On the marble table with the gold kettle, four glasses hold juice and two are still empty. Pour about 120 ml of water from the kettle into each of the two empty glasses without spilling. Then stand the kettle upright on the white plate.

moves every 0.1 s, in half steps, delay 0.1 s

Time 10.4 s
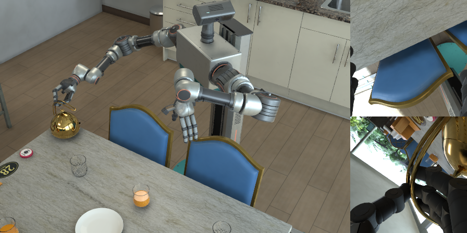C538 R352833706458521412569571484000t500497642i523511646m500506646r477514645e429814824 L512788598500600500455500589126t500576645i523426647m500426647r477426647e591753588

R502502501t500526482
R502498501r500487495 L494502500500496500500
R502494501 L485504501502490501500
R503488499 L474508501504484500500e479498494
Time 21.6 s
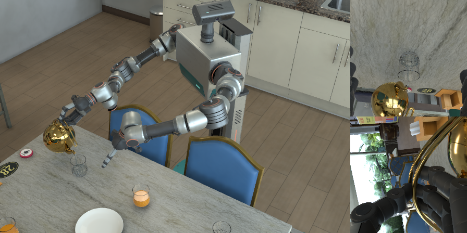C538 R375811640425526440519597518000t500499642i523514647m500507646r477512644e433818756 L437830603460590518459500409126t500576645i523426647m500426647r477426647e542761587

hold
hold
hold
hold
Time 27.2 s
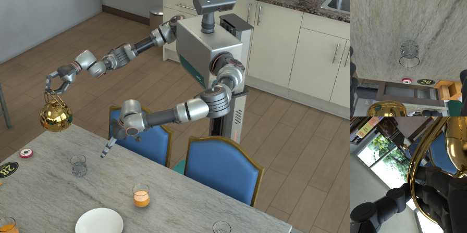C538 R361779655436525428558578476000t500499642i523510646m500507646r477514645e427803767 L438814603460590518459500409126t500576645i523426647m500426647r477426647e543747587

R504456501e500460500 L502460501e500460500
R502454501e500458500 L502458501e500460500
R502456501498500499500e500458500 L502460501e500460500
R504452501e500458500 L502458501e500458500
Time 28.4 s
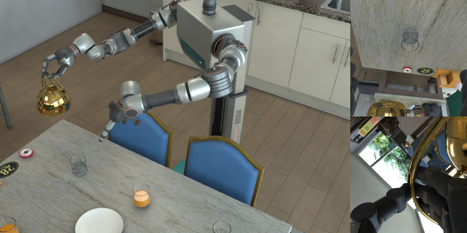C538 R361758655436525428558578476000t500499642i523510646m500507646r477514644e428781768 L438794603460590518459500409126t500576645i523426647m500426647r477426647e542724587

hold
hold
R502494501 B500502503
B497506511
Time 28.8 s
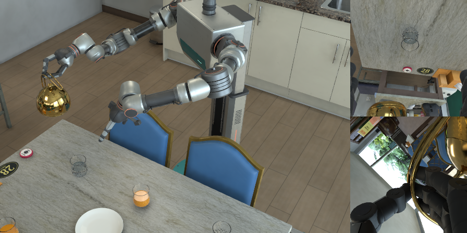C538 R361758655436525428558578476000t500499642i523510646m500507646r477514644e428781768 L438793603460590518459500409126t500576645i523426647m500426647r477426647e542724587

B492512522
B489519534
Ri500487494r500479489 L510496495 B487525545
B484530554
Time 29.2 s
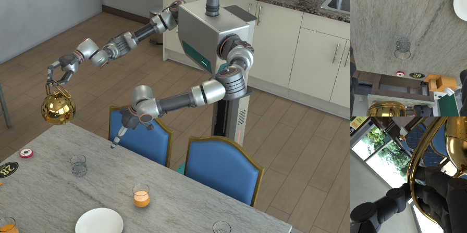C538 R374759636442525423560578480000t500499642i523510646m500507646r477514644e431781757 L454793591459590515466500406126t500576645i523426647m500426647r477426647e556724584

B483536562
B484542568
B484545573
B485548576
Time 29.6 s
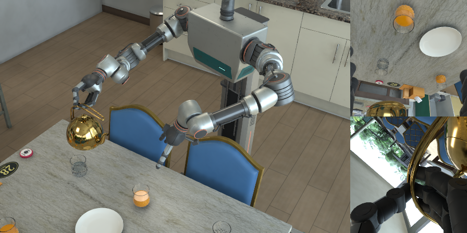C538 R412758592458525413562578492000t500499642i523510646m500507646r477514644e444781723 L500793563457590507485500401126t500576645i523426647m500426647r477426647e599724576

B488549577
B491549577
B495548574
B498545569
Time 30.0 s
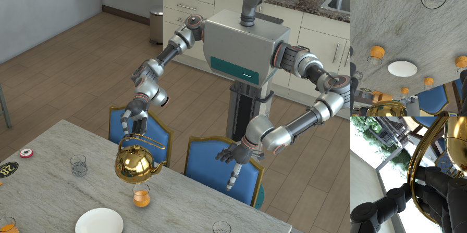C538 R468758545479525405562578507000t500499642i523510646m500507646r477514644e468781681 L560793537456590496508500400126t500576645i523426647m500426647r477426647e653724575

R498496506499500497500 B500540563
B502535555
B503529546
R495494507 B503522536
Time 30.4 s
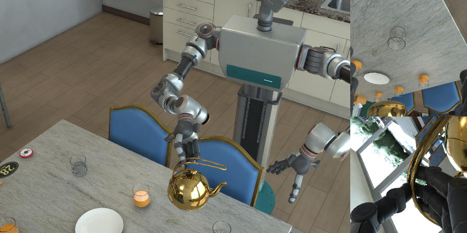C538 R516758515497525403560578518000t500499642i523511646m500507646r477514644e492781648 L608794524457590489526500404126t500576645i523426647m500426647r477426647e694724579

B502515525
B501508513
hold
hold
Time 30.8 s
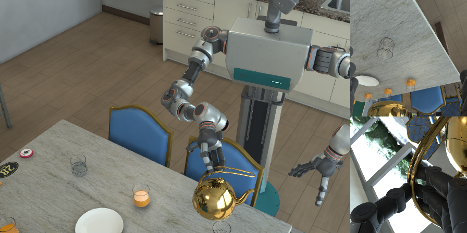C538 R534758507503525403559578522000t500499642i523511646m500507646r477514644e504781635 L625794522458590486533500405126t500576645i523426647m500426647r477426647e711724583

hold
hold
hold
hold
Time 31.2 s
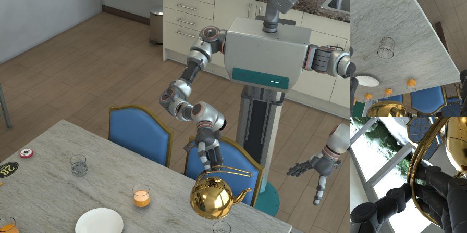C538 R532758508503525403559578522000t500499642i523511646m500507646r477514644e503781635 L623793522458590486532500405126t500576645i523426647m500426647r477426647e710724583

hold
hold
hold
hold
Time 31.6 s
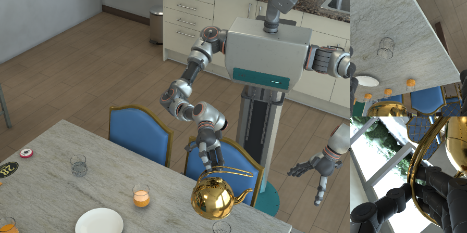C538 R533758507503525403559578522000t500499642i523511646m500507646r477514644e504781635 L623793522458590486532500405126t500576645i523426647m500426647r477426647e710724583

R498502510 L499504502
R491512518500504500500 L496510505500502500500
R480526531500508500500 L488518508500504500500
R469538542498510499500 L481524510500506500500
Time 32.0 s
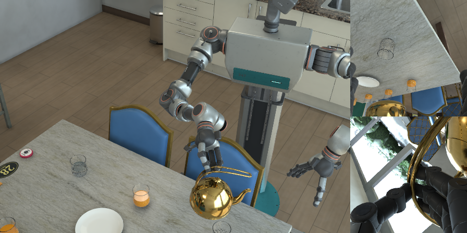C538 R532760509502525403559578521000t500499642i523511646m500507646r477514644e503783637 L623795522458590486532500405126t500576645i523426647m500426647r477426647e710725583

R463552552497510501500 L477532511500506500500
R459560559499512502500 L476538512500506500500
R458562561499514502500 L476540512500506500500
R458562561499514502500 L475540514500508500500
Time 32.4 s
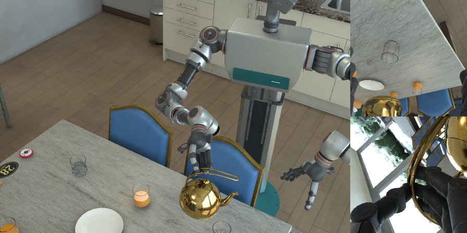C538 R522773521492524403559579515000t500499642i523511646m500507646r477514644e498793647 L617803525458590488527500404126t500576645i523426647m500426647r477426647e707728581

R459562559499514502500 L476540512499508502500
R459562559499514502500 L476540512500506500500
R459562559499514502500e497548565 L476540512500506500500
R461560558497514501500 L476540512498508499500
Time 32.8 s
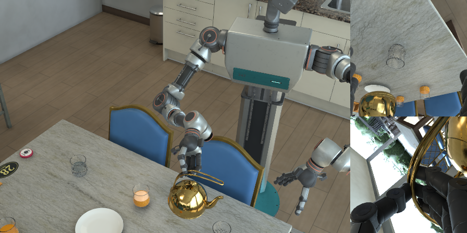C538 R513788534481523404558581508000t500499642i523511646m500507646r477513644e495804661 L612812527457590491522500402126t500576645i523426647m500426647r477426647e702733578

R474560548499512504500 L476540512500508500500
R489556534501508509500 L476538512499508502500
R507552515504506512500 L476540512499506502500
R523548500506504513500 L476540512500506500500
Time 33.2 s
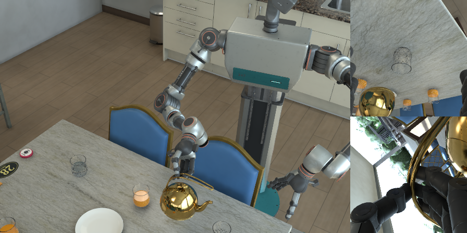C538 R507801543473522406554584504000t500499642i523511646m500507646r477513644e495812673 L606821530456590493516500401126t500576645i523426647m500426647r477426647e698738576

R531542492506500513500t500521487i500487495m500479488 L479536509500506500500
R529534492504500512500 L484530509500506500500
R521522495504500508500 L488520508
R516512497502500505500i500485493 L493512506
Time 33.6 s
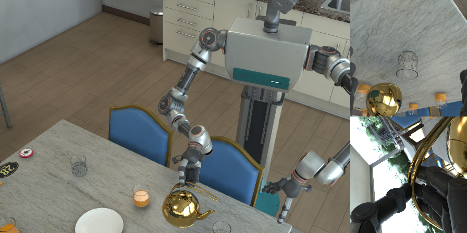C538 R513811541470522407546589507000t500499642i523512647m500507646r477513643e500815672 L602829531456590495512501401126t500576645i523426647m500426647r477426647e693743574

hold
L499500502
L499498502500502500500
hold
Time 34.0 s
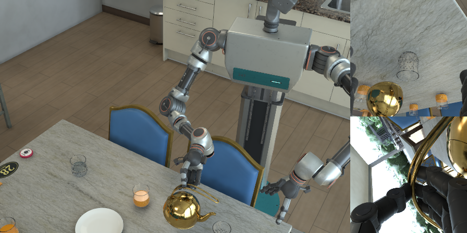C538 R514812541469523407544590507000t500499642i523512647m500507646r477512643e502816671 L601830532456590495511500401126t500576645i523426647m500426647r477426647e692744574

hold
R504496500500500504500
R510496497503500510500
R517496494506500513500
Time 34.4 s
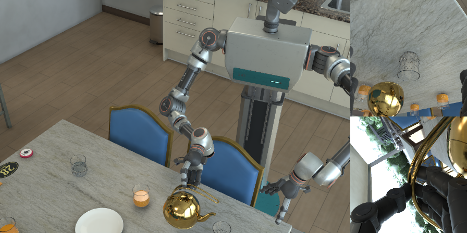C538 R515812541469522408542590508000t500499642i523512647m500507646r477512643e502816671 L601830532456590496511500401126t500576645i523426647m500426647r477426647e692744574

R525496490506500517500
R528498487507500522500
R526496486508500524500
R528496487508500524500i500483492r500483491
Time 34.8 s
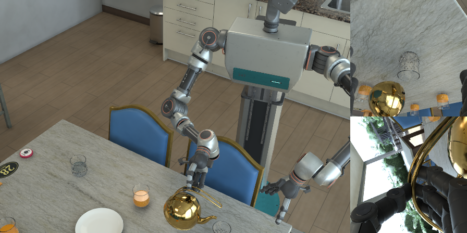C538 R520812538466522409529595512000t500499642i523513647m500507646r477512643e504815666 L601830532456590496511500401126t500576645i523426647m500426647r477426647e692744574

R528496489509500522500
R527494491509500522500
R527490491509498522500
R524486492509498522500
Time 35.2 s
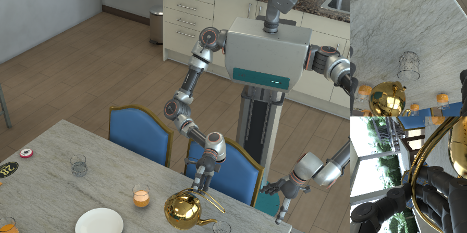C538 R525812535462522410512598518000t500499642i523514647m500507646r477511643e508813661 L601830532456590496511500401126t500576645i523426647m500426647r477426647e692744574

R524488494509500522500
R521486495509500522500i500480492
R520488497507500522500
R516488497504500517500t500520487i500478490r500486493
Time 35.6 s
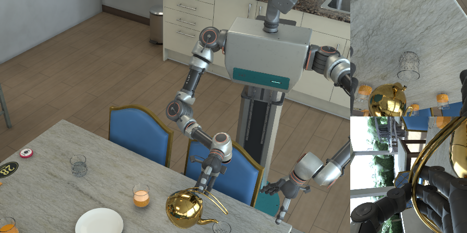C538 R530810533459521411497597524000t500499642i523515648m500507646r477510642e510811656 L601830532456590496511500401126t500576645i523426647m500426647r477426647e692744574

R510492497504500512500
R504494500
hold
hold
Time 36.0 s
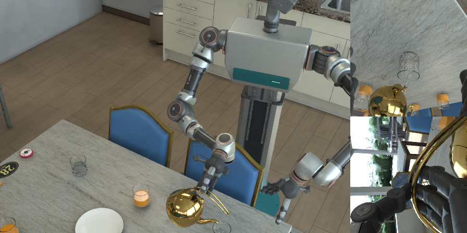C538 R532809533458520412491596526000t500499642i523515648m500507646r477509642e512810654 L601830532456590496511500401126t500576645i523426647m500426647r477426647e692744574

hold
R501496503500500504500
Ri500477489r500487494
hold
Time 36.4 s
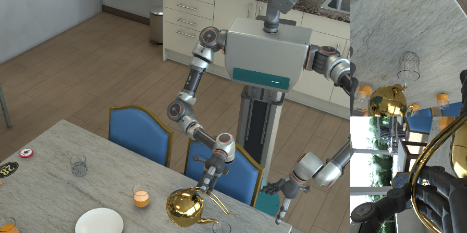C538 R532809533458520412491596526000t500499642i523515648m500507646r477509642e512810654 L601830532456590496511500401126t500576645i523426647m500426647r477426647e692744574

hold
hold
hold
hold
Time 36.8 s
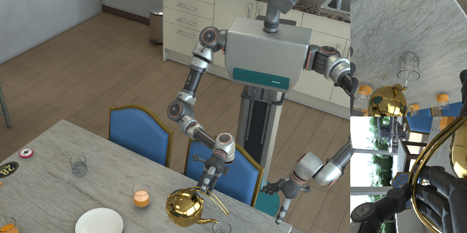C538 R532809533458520412491596526000t500499642i523515648m500507646r477509643e511810654 L601830532456590496511500401126t500576645i523426647m500426647r477426647e692744574

hold
hold
Ri500476488r500488494
hold
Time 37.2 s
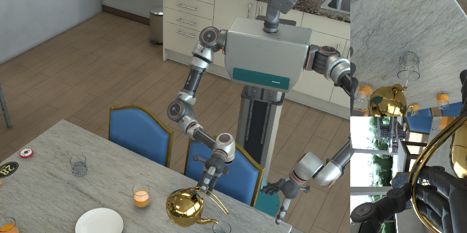C538 R532809533458520412491596526000t500499642i523515648m500507646r477509643e511810654 L601830532456590496511500401126t500576645i523426647m500426647r477426647e692744574

hold
hold
hold
hold
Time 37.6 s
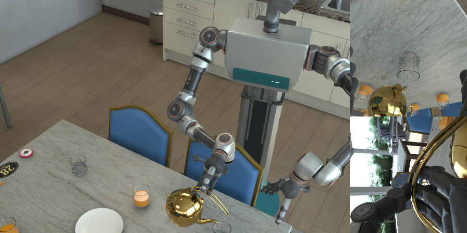C538 R532809533458520412491596526000t500499642i523515648m500507646r477509643e511810654 L601830532456590496511500401126t500576645i523426647m500426647r477426647e692744574

hold
Rr500489495
hold
hold
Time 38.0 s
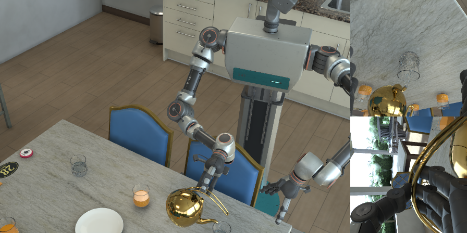C538 R532809533458520412491596526000t500499642i523515648m500507646r477509643e511810654 L601830532456590496511500401126t500576645i523426647m500426647r477426647e692744574

hold
hold
hold
hold
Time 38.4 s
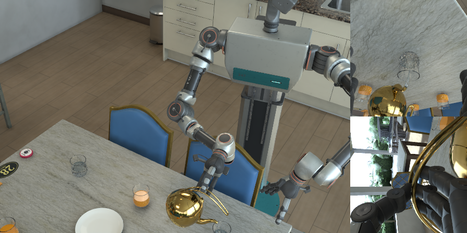C538 R532809533458520412491596526000t500499642i523515648m500507646r477509643e511810654 L601830532456590496511500401126t500576645i523426647m500426647r477426647e692744574

hold
Ri500475487
hold
hold
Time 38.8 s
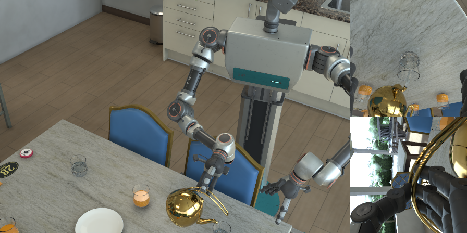C538 R532809533458520412491596526000t500499642i523515648m500507646r477509643e511810654 L601830532456590496511500401126t500576645i523426647m500426647r477426647e692744574

hold
hold
hold
hold
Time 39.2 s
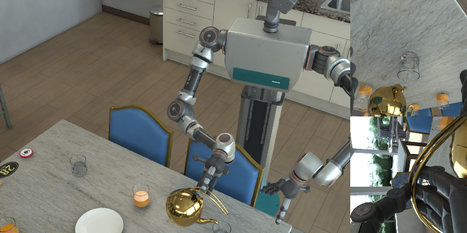C538 R532809533458520412491596526000t500499642i523515648m500507646r477509643e511810654 L601830532456590496511500401126t500576645i523426647m500426647r477426647e692744574

Rm500478487r500490495
hold
hold
hold
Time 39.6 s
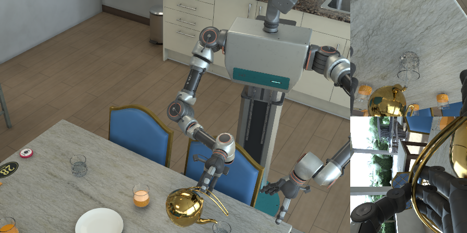C538 R532809533458520412491596526000t500499642i523515648m500507646r477510643e511810654 L601830532456590496511500401126t500576645i523426647m500426647r477426647e692744574

hold
R497498503501500498500
R492500505498500493500
R484504509494500487500
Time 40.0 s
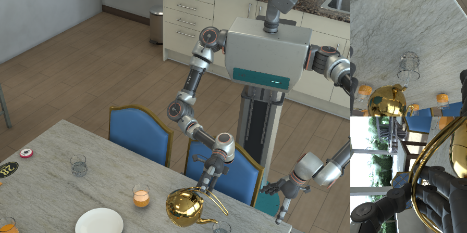C538 R531810533458521412493596526000t500499642i523515648m500507646r477510643e511810654 L601830532456590496511500401126t500576645i523426647m500426647r477426647e692744574

R477506511492500480500
R472504511491500478500
R470502512490500475500
R467500513491500473500
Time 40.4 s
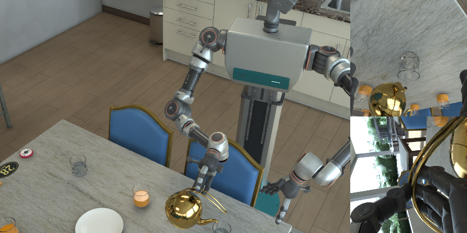C538 R526811535462522410509598520000t500499642i523514648m500507646r477510643e508812659 L601830532456590496511500401126t500576645i523426647m500426647r477426647e692744574

R467494515491500473500
R467482515488500474500
R469468514488500474500
R470458512491500473500
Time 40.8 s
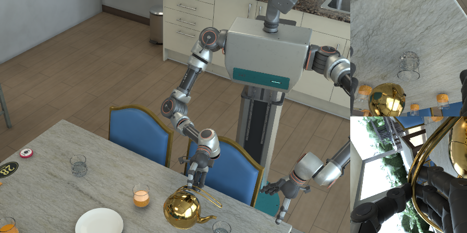C538 R519810537466522409527595513000t500499642i523513647m500507646r477512644e504814665 L601830532456590496511500401126t500576645i523426647m500426647r477426647e692744574

R472448511491502473500
R472446511489502472500
R468448511488502474500
R453458510491508479500i500480490r500485494
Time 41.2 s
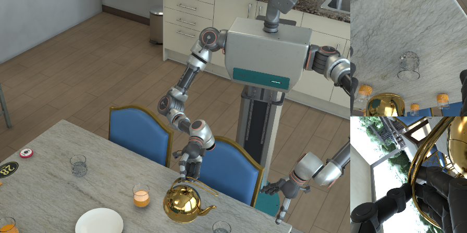C538 R512800540470522407549587505000t500499642i523512646m500507646r477513644e500813668 L601830532456590496511500401126t500576645i523426647m500426647r477426647e692744574

R436472510491514484500
R420488508492520488500
R407498508492526493500
R401502508493530495500
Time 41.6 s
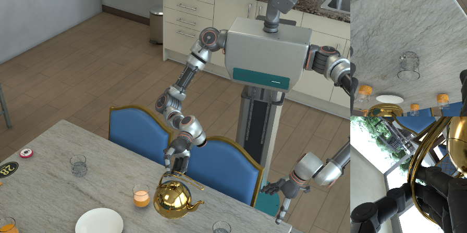C538 R497795541462520410558581493000t500499642i523511646m500507646r477513644e497812670 L601830532456590496511500401126t500576645i523426647m500426647r477426647e692744574

R400502510494530493500
R401500508494528493500
R401500508493528495500i500483491r500483492
R401502508493530495500
